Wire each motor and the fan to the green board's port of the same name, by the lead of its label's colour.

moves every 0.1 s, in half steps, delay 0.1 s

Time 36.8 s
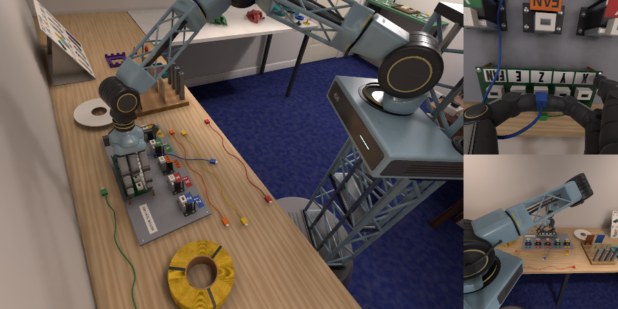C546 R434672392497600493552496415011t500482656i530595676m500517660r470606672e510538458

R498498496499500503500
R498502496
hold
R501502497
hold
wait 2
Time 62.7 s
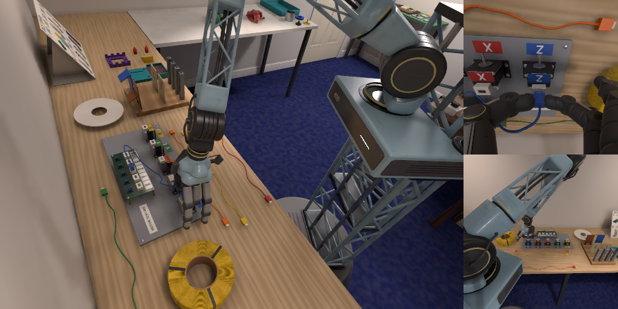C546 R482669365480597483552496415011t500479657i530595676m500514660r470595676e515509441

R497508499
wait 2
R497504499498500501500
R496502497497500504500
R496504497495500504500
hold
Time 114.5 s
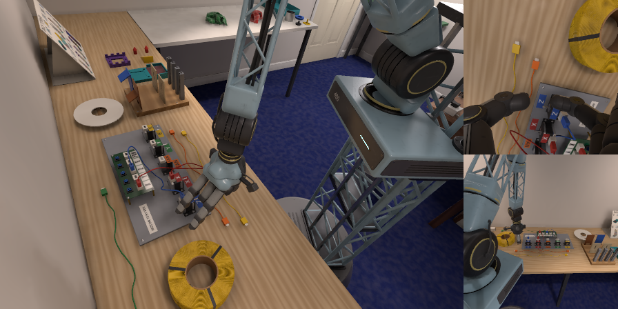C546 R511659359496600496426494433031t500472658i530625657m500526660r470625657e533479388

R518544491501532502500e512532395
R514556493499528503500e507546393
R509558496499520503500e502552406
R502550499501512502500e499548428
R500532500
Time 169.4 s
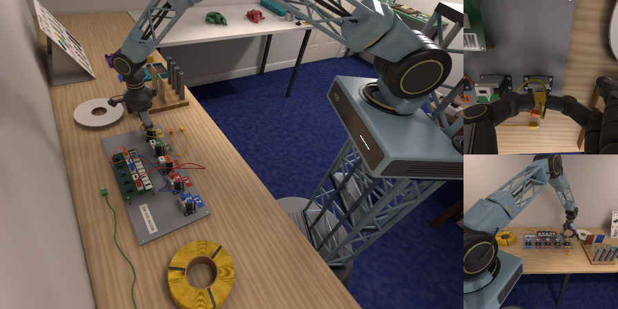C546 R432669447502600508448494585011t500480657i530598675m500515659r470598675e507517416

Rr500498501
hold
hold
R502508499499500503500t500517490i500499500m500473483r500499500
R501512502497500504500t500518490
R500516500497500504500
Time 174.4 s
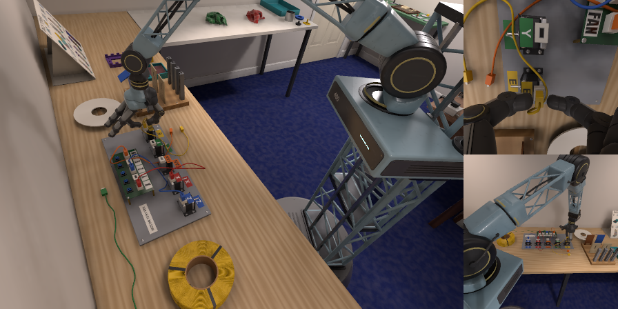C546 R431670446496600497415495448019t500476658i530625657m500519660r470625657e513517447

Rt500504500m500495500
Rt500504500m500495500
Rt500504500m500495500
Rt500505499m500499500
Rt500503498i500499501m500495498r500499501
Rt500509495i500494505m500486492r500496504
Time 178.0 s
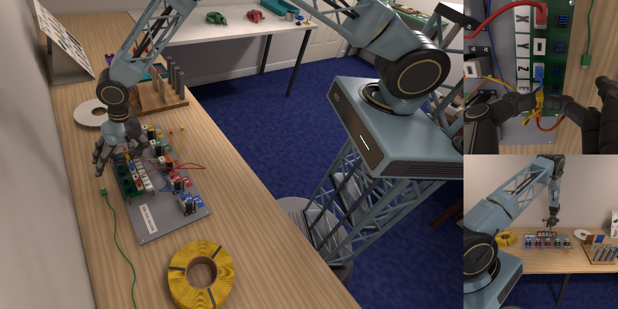C546 R428669400496600497415495448005t500483658i530597676m500511660r470595676e508515420

R501500502
R503502501t500517490i500499500m500474482r500499500
R503506501
R500506500
R500506500i500498500
R499506498
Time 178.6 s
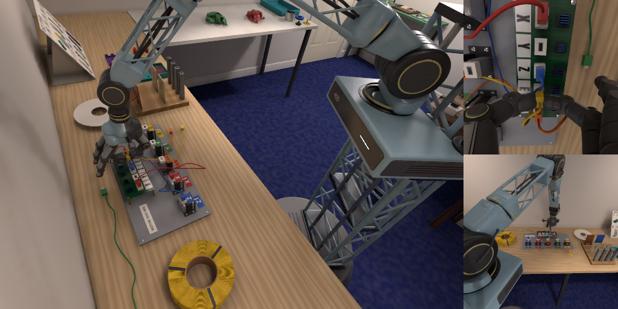C546 R428670400496600497415495448005t500483658i530596676m500511660r470594677e508516420

hold
hold
hold
R500502500497500499500
R500498500495500498500
R502496499485500492500
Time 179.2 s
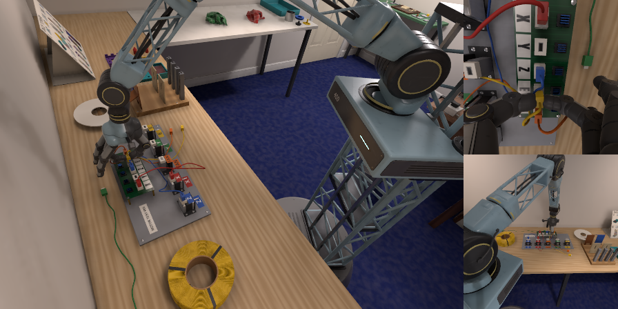C546 R428670400496600496415495448005t500483658i530594676m500511660r470594676e508516420

R501496497475500485500
R498502501473500484500
R501506502476500487500
R502506499485498492500
R500504500
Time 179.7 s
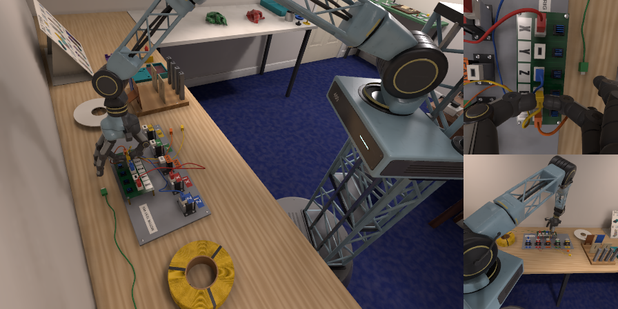C546 R429670400506598479414494449005t500483658i530594676m500511660r470594676e507524435

R501504502
hold
hold
R500500500
R500496500504502503500
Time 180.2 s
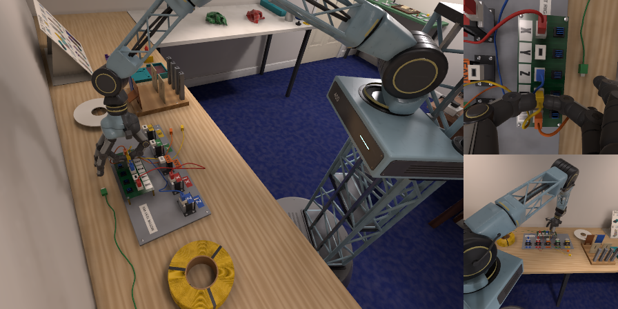C546 R429670400508597476414494449005t500483658i530594676m500511660r470594676e507526437

R500494500513502509500
R502494499525502515500
R503500496527500516500
R501504497524500513500
R499506503
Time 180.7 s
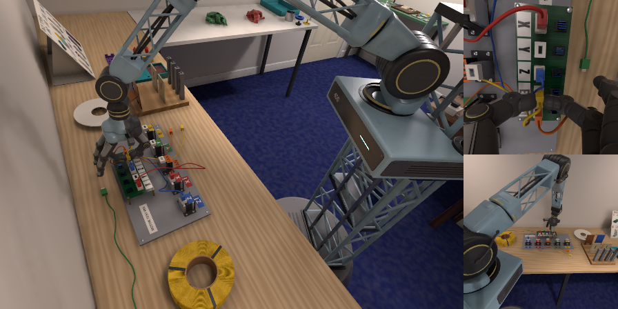C546 R429670400497600493414494449005t500483658i530594676m500511660r470594676e508517423

R499504503506500504500
R500506500
R502504499
hold
hold
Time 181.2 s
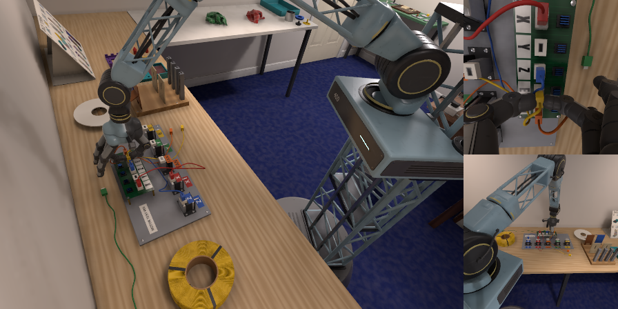C546 R429670400496600496414494449005t500483658i530594676m500511660r470594676e508516420

R500508500494500496500t500518489m500472480
R500510500490500494500t500519489m500471480
R500514500490500494500
R500520500
R501524497
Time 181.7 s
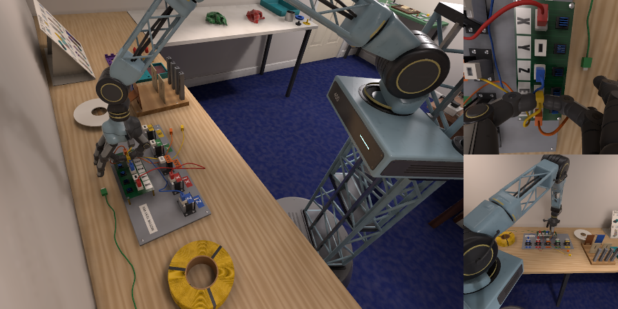C546 R429671400499600491414494449005t500483658i530594676m500511660r470594676e507518425

R501528497
R501528497
R502526499
hold
R502522499
R501514497
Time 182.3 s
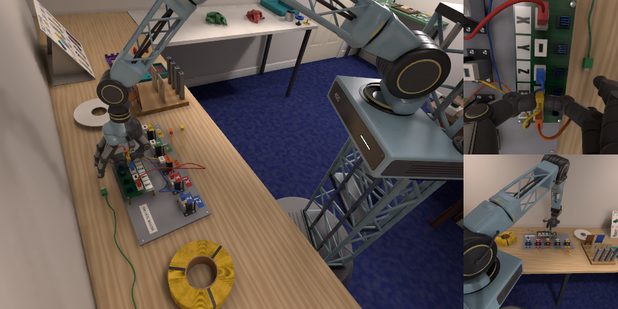C546 R429672400499600491414494449005t500483657i530594676m500511659r470594676e507520425

R501508497
hold
R502508499
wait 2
R502512499t500520488m500469478
R500518500
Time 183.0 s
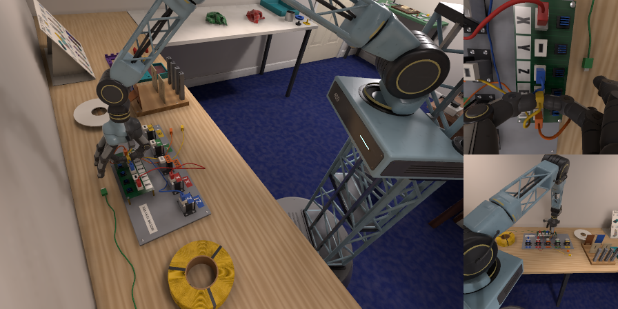C546 R429672400499600491414494449005t500483657i530594676m500511659r470594676e507519425

R500524500
R500528500
R501530502
R501530502
R501526502
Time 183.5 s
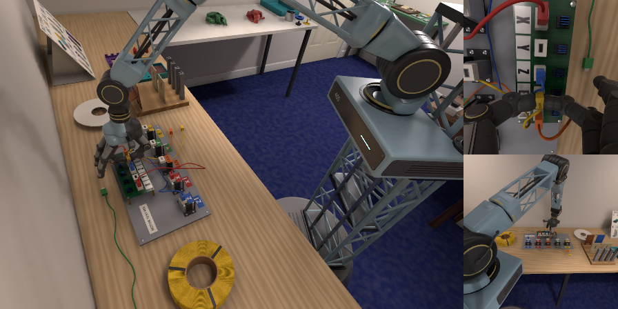C546 R429672400498600491414494449005t500483656i530594676m500511659r470594676e507520425

R501520502
R501514502
R501508502
R501506502
hold
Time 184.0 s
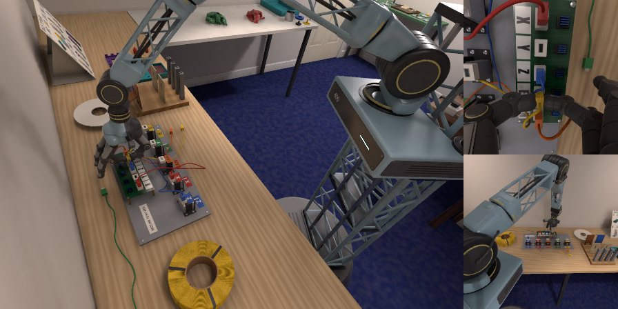C546 R429672400499600491414494449005t500483657i530594676m500511659r470594676e507519425

hold
R499504503t500518489i500503499m500472481r500503498
R499500503t500507496i500512494m500488492r500515492
R500500500t500494500i500522488m500507499r500526484
Rt500489502i500521487m500514501r500521487
Rt500488501i500516489m500516501r500515490
Rt500490501i500511491m500511501r500509493
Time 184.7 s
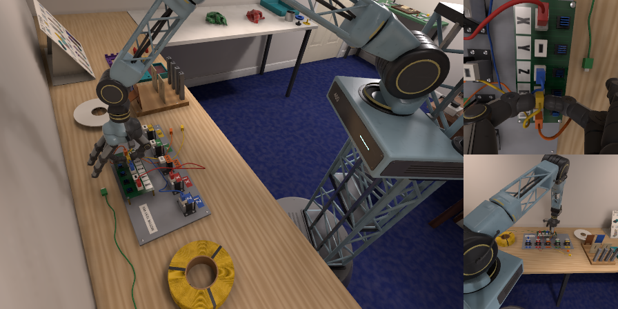C546 R429672400499600491414494449014t500479657i530613666m500516659r470616664e507519425

R500496500t500492500m500504500
R500490500
R500478500i500502498m500499500
R500468500t500500501
R500456500504500500500t500503500
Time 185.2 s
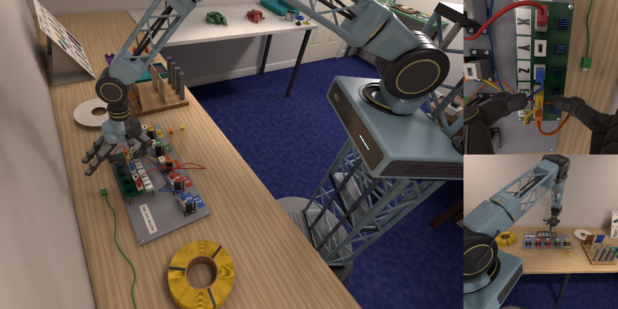C546 R428669400499600490414494449035t500468657i530624657m500526660r470624657e508516426

R500446500508500498500t500504500
R499436498511500499500
R502436499511500499500
R500448500508500498500
R500464500508500498500
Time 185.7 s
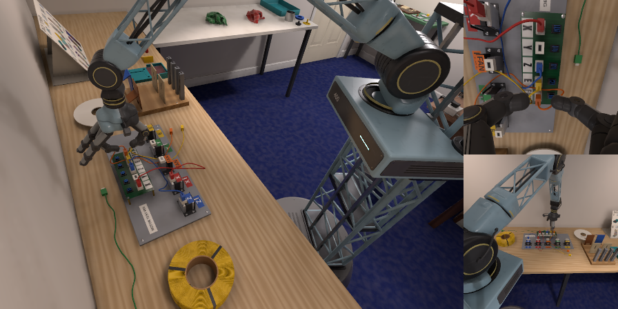C546 R429656400499600497414498449031t500471658i530624657m500526660r470624657e512507420

R500484500
hold
R501500502
hold
R501500502500498500500
